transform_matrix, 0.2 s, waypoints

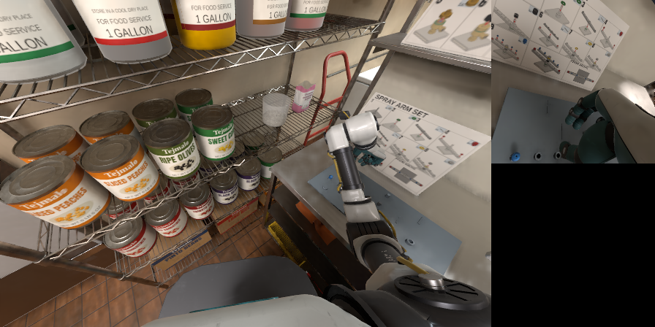R 436 -504 1041, 1 -2 -100, 4 -100 2, 25, tips 15 27 124, 23 67 125, 7 67 125, -10 40 66, -21 39 59. Base. Camera 71 -15 1525, 65 -8 -76, -13 -99 0
matrix: 0.999 0.036 0.009 0.436 0.037 -0.999 -0.016 -0.504 0.009 0.016 -1.000 1.041; gripper: 0.025; thumb: 0.015 0.027 0.124; index: 0.023 0.067 0.125; middle: 0.007 0.067 0.125; ring: -0.010 0.040 0.066; little: -0.021 0.039 0.059
base: 0.000 0.000 0.000

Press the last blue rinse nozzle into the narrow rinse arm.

matrix: 0.999 0.033 0.008 0.446 0.033 -0.999 -0.013 -0.487 0.007 0.013 -1.000 0.995; thumb: 0.016 0.026 0.124; ring: -0.010 0.040 0.067; little: -0.021 0.039 0.058
